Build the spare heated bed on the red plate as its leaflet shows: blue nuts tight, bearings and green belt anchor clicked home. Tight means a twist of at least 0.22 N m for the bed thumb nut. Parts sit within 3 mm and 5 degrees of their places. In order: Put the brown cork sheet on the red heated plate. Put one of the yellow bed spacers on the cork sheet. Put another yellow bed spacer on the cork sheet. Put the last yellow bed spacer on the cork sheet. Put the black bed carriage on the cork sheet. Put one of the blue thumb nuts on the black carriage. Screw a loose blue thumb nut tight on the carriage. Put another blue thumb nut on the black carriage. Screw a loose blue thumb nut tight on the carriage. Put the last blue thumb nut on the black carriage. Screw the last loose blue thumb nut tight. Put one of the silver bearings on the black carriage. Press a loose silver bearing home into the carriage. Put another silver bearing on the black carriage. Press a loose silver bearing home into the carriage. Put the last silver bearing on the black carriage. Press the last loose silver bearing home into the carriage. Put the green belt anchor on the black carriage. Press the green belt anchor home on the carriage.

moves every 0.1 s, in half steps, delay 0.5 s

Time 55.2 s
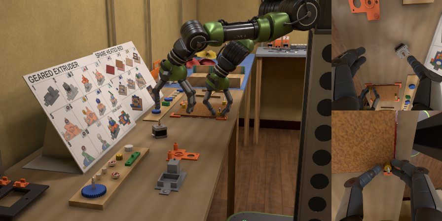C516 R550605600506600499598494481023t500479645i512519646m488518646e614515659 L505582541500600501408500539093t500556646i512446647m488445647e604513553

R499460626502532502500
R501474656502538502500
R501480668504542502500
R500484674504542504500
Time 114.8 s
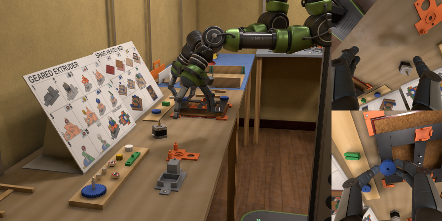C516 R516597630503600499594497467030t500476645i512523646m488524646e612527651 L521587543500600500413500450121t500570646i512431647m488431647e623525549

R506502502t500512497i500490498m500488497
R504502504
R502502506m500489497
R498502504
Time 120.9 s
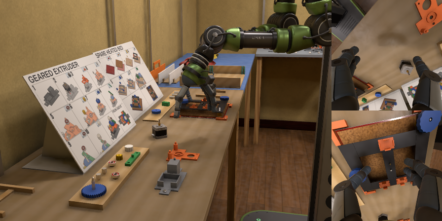C516 R534598625511599496593488465071t500458645i512546646m488546647e622528654 L522587544499600500413500450121t500570646i512431647m488431647e623525549

R567504554t500495499
R576502518t500503500
R561502475t500508501
R527502443t500512501
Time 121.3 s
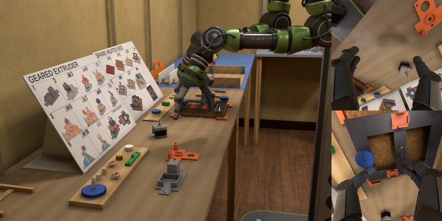C516 R524598621511599495594488467065t500463645i512546646m488546647e614527651 L521588542500600501413500450121t500570646i512431647m488431647e623525549

R470500425t500513501
R420500424t500509501
R407498458
R426500502t500490501
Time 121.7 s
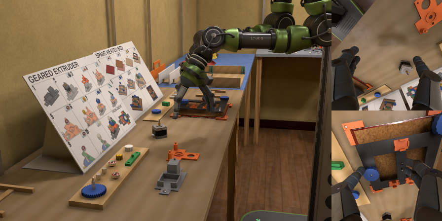C516 R529598631511599496594489467087t500441644i512546646m488546647e621528654 L521587544500600500413500450121t500570646i512431647m488431647e623525549

R477502547t500487501
R526500571
R568498570t500496500
R591498556t500500499
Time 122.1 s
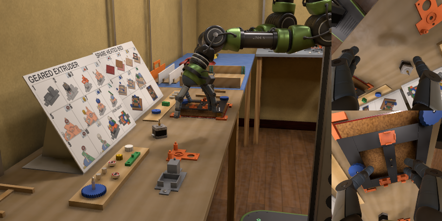C516 R531598623511599496593488465063t500465645i512546646m488546647e618528652 L522587544499600500413500450121t500570646i512431647m488431647e623525549

R587500524t500508500
R566500488t500515501
R517498450t500513500
R471500433t500504500
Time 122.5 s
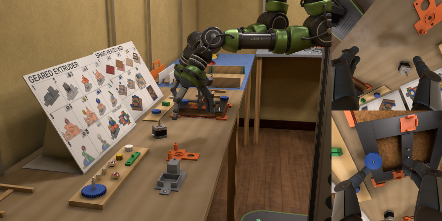C516 R522598625511599495594488467076t500452646i512546646m488546647e613527651 L521588543500600500413500450121t500570646i512431647m488431647e623525549

R434500432t500499500
R417500448
R418498478t500489501
R436500509t500484501
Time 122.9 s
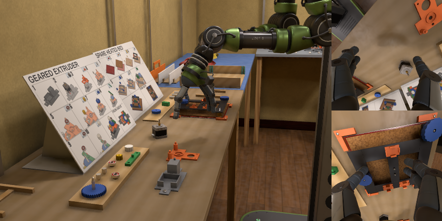C516 R534598631511599495594488467077t500451645i512546646m488546647e625528656 L522587544500600500413500450121t500570646i512431647m488431647e623525549

R464502521t500487500
Rt500497500
Rt500502500
Rt500504500
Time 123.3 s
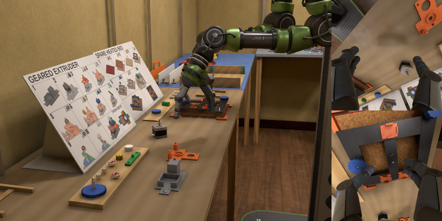C516 R529598621511599496593488466063t500465645i512546646m488546647e617527652 L522587543500600500413500450121t500570646i512431647m488431647e623525549

hold
hold
R498502512502500506500
R497502526506500512500t500504500i500495500m500496500
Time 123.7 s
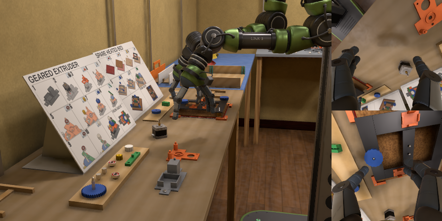C516 R520599622512599496593488467079t500449646i512546646m488546647e610526650 L521588543500600500413500450121t500570646i512431647m488431647e623525549

R495504536508500516500t500512500i500488500m500488500
R493504540508500516500t500512500i500488500
R487504532504500512500t500504500i500497500m500497500
R483502524t500514497i500489499m500490498
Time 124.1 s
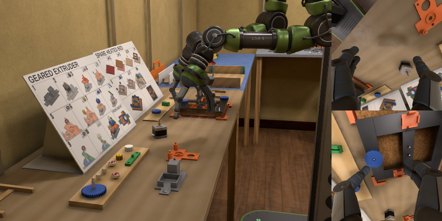C516 R520598623511599496594488467075t500453646i512546646m488546647e610526650 L522587543500600500413500450121t500570646i512431647m488431647e623525549

Rt500528491i500478495m500478495
R490500506t500537486i500470492m500470492
Rt500493502i500505501m500504501
R502498500t500498502i500500501m500500501
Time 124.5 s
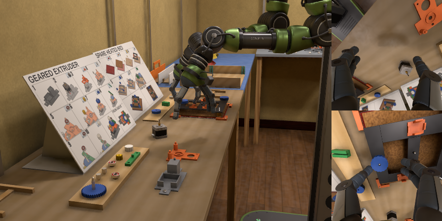C516 R519599627505600499594495466058t500462646i512537646m488537647e613527651 L521587543500600500413500450121t500570646i512431647m488431647e623525549

Rt500512498i500488498m500488498
Rt500528489i500476493m500477493
Rt500530485i500475491m500475491
Rt500531485i500474491m500474491
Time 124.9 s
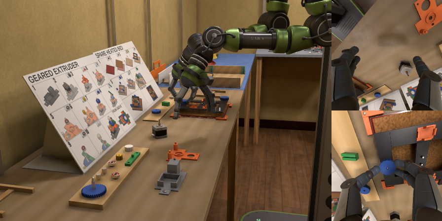C516 R517599630502600499594498466029t500478642i512524644m488524644e613527651 L521587543500600500413500450121t500570646i512431647m488431647e623525549

Ri500474490
Rt500529486i500473490
Rt500527487i500475491m500477491
Rt500522492i500480494m500481494
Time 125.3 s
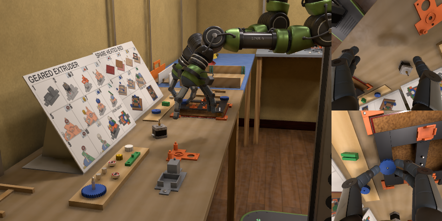C516 R517599630502600499594498466029t500477644i512524645m488523645e613527651 L522587543500600500413500450121t500570646i512431647m488431647e623525549

Rt500525489i500477492m500479492
Rt500528487i500475491m500476491
R502498502502506502500t500530485i500473490m500475490
R502498502502534500500
R502500502502568500500
R502500502502596500500i500474490
R502498502502606502500
R500498500502582502500
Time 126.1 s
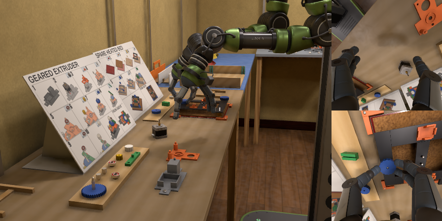C516 R517599630502600499594498467028t500478643i512524646m488523646e613527651 L521587543500600500413500450121t500570646i512431647m488431647e623525549

R500498500502550502500
hold
hold
hold
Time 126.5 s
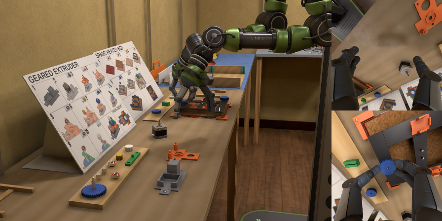C516 R517600630502600499582498443027t500478643i512522646m488523646e609526650 L521587543500600500413500450121t500570646i512431647m488431647e623525549

hold
R500498500500530500500
R502498500502554500500
R500498500502554500500
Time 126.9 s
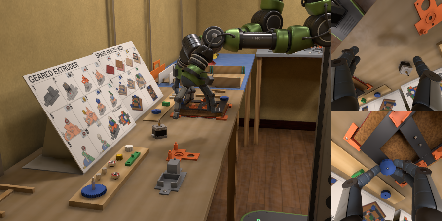C516 R517599630502600500558499419027t500478643i512522645m488523646e605525647 L521587543500600500413500450121t500570646i512431647m488431647e623525549

hold
R500498500
hold
hold
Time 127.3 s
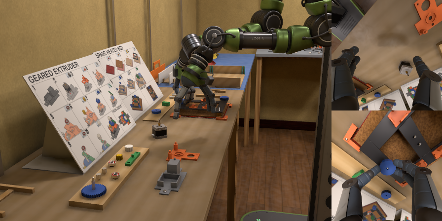C516 R517599630502600499556499417027t500478643i512522645m488523646e604525647 L521587543500600500413500450121t500570646i512431647m488431647e623525549

hold
Rt500516494i500487496m500486496
Rt500499500i500499500m500499500
Rt500498500i500501500m500501500
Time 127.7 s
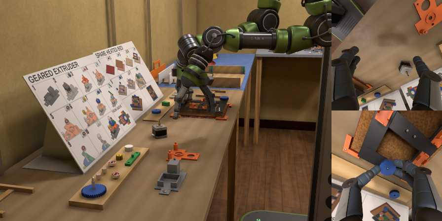C516 R517599630502600500536499407027t500478643i512522645m488523646e600523645 L521587543500600500413500450121t500570646i512431647m488431647e623525549

Rt500497500i500502500m500502500
Rt500497500i500503500m500503500
R502500502500502500500t500494501i500507500m500506500
Rt500494501i500508500m500506500
Rt500494501
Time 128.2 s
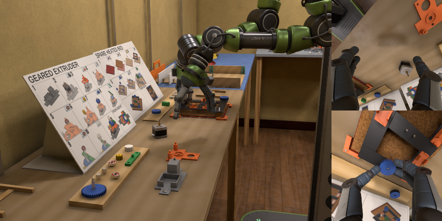C516 R517599630502600500535499406030t500477643i512523646m488524646e600523645 L521587543500600500413500450121t500570646i512431647m488431647e623525549

Rt500496501i500503500
hold
R502490500
R502474500
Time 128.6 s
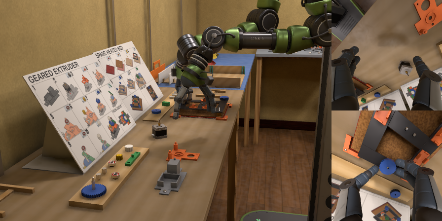C516 R516599630502600500534499406039t500472644i512528646m488529646e600523645 L521587543500600500413500450121t500570646i512431647m488431647e623525549

R494460496500494500500i500499500
R480456488500486502500
R457466477500470502500
R431482462498454502500
R411498454498440502500
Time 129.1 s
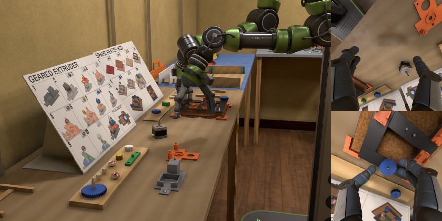C516 R517599630502600500534499406048t500467645i512533646m488532646e600523645 L521587543500600500413500450121t500570646i512431647m488431647e623525549

R397506446500432502500
R399508448500432504500
R409508452500440504500
R427506460500450504500
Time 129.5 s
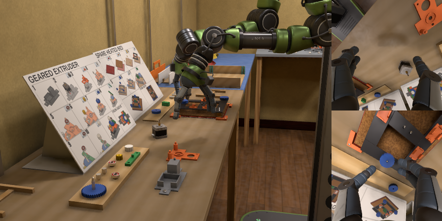C516 R514594629501600500540500408048t500467645i512532646m488532646e599523645 L521587543500600500413500450121t500570646i512431647m488431647e623525549

R445504471500462502500
R464502481498476502500
R482500492498486502500
hold
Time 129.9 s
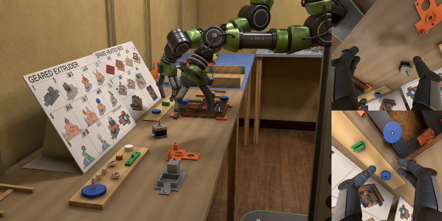C516 R499594621501600500568499426048t500467645i512532646m488532646e588518640 L521587543500600500413500450121t500570646i512431647m488431647e623525549

hold
hold
hold
R502498500
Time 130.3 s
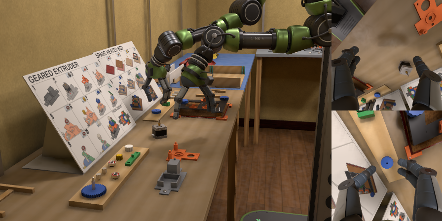C516 R489595616500600500583500444048t500467645i512532646m488532646e580513637 L521587543500600500413500450121t500570646i512431647m488431647e623525549

R502500500
R502512500
R504524498500498500500
R506536498
R506542498
R504544500
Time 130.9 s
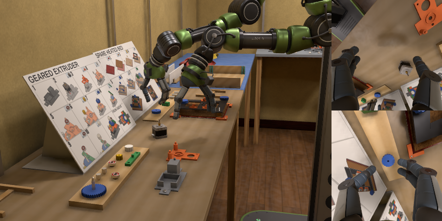C516 R488595615500600500585500447048t500467645i512532646m488532646e579512637 L521587543500600500413500450121t500570646i512431647m488431647e623525549

R504540500
R502526500
hold
hold
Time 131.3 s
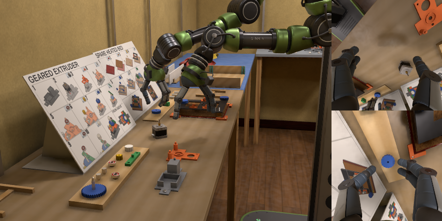C516 R488598615500600500585500447048t500467645i512532646m488532646e578511636 L521587543500600500413500450121t500570646i512431647m488431647e623525549

R504500502t500504500i500497500m500497500
Rt500511500i500489500m500489500
Rt500503500i500498500m500498500
Rt500501500i500499500m500499500
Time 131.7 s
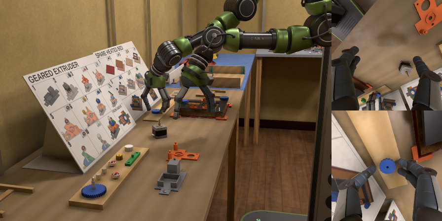C516 R488605615500600500585500447048t500467645i512532646m488532646e574508635 L521587543500600500413500450121t500570646i512431647m488431647e623525549

Rt500504500i500496500m500496500
Rt500504500i500496500m500496500
Rt500504500i500496500m500496500
Rt500501500i500499500m500499500
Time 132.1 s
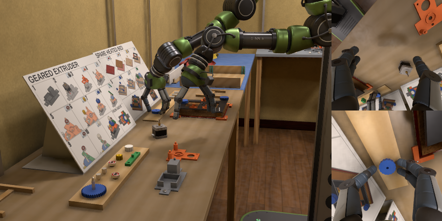C516 R488605615500600500585500447041t500471645i512529646m488529646e574508634 L521587543500600500413500450121t500570646i512431647m488431647e623525549

Rt500506498i500496499m500496499
Rt500511496i500492498m500493498
Rt500512496i500491498m500491498
Rt500512496i500490497m500490497
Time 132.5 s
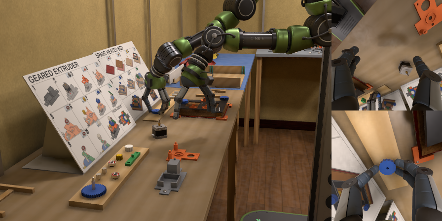C516 R488605615500600500585500447032t500475645i512525646m488524646e574508634 L521587543500600500413500450121t500570646i512431647m488431647e623525549

Rt500511497
Ri500490497
hold
hold
hold
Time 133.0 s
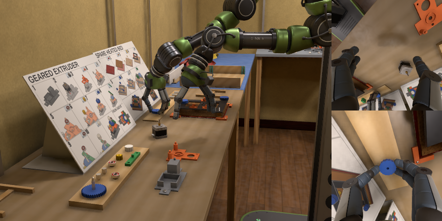C516 R488605615500600500585500447029t500477644i512524646m488524646e574508634 L521587543500600500413500450121t500570646i512431647m488431647e623525549

hold
R504498502
hold
R504498504
